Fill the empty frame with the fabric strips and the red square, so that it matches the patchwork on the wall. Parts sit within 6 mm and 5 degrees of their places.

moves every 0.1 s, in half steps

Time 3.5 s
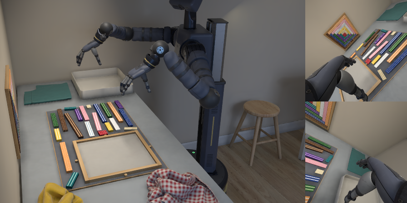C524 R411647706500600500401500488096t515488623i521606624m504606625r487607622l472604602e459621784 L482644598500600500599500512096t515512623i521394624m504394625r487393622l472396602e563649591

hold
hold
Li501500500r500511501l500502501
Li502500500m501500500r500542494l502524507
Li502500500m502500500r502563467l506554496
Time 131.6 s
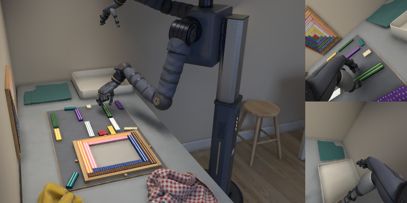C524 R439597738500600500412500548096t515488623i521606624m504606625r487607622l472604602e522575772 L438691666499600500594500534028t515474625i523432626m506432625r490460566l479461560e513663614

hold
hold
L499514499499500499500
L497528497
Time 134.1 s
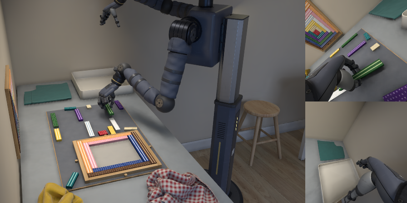C524 R439597738500600500412500548096t515488623i521606624m504606625r487607622l472604602e522575772 L442689653507600500593493535020t515472625i524437626m506436625r491460563l479460557e516662605

L535494401499498484500
L536500400501498486500
L536500400502500485500
L535500401502500485500
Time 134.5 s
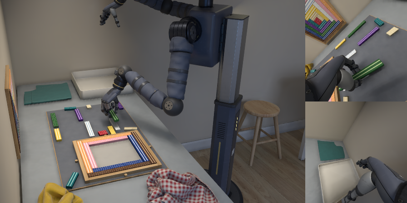C524 R439597738500600500412500548096t515488623i521606624m504606625r487607622l472604602e522575772 L450689631518598502592482535020t515472625i524437626m507436625r491460563l479460557e525659590

L535500401499498484500
L535500401499498484500e541468438
L536500403501498486500e544464441
L535500401501500486500
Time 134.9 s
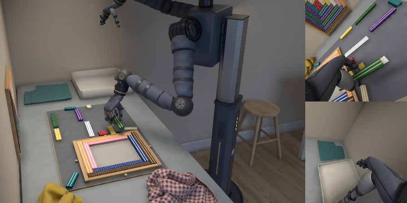C524 R439597738500600500412500548096t515488623i521606624m504606625r487607622l472604602e522575772 L458688610529596503589472536020t515472625i524437626m507436625r491460563l479460557e534652577

L535502401499500484500
L535502401499498487500
L538500401499498490500
L538500401
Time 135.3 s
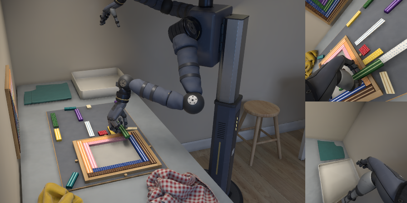C524 R439597738500600500412500548096t515488623i521606624m504606625r487607622l472604602e522575772 L466689589538593503586464537020t515472625i524437626m507436625r491460563l479460557e544645569

L539500403500500497500
L537502404
L536502408
L528502426
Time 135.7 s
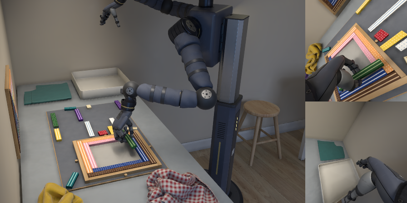C524 R439596738500600500412500548096t515488623i521606624m504606625r487607622l472604602e522575772 L474689569539592504585463537020t515472625i524437626m507436625r491460563l479460557e556638565

L521502449
L510502472
L503500492
hold
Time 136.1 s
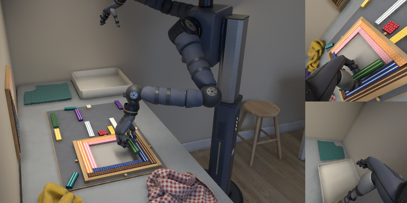C524 R439597738500600500412500548096t515488623i521606624m504606625r487607622l472604602e522575772 L477689561539592504585463537020t515472625i524437626m507436625r491460563l479460557e559636564

hold
hold
hold
L500500503
hold
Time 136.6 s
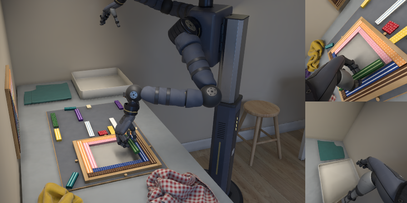C524 R439597738500600500412500548096t515488623i521606624m504606625r487607622l472604602e522575772 L477689562539592503585463537020t515472625i524437626m507436625r491460563l479460557e559636564

hold
hold
L501510501500498500500
L501518501500494500500
L501522501
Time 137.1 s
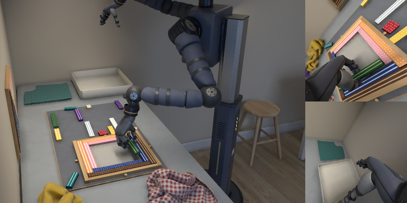C524 R439596738500600500412500548096t515488623i521606624m504606625r487607622l472604602e522575772 L477691562539592504584463538020t515472625i524437626m507436625r491460563l479460557e559637565

L501520501
L498512504
L497504506501500501500
L499504501507500505500
